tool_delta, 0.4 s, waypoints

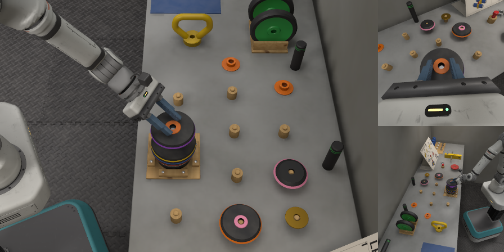R -40 1018 692, 71 62 -34, -43 0 -90, 40. Camera 2041, 0 83 56, 100 0 0

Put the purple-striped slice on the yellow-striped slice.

R486500509501500500490
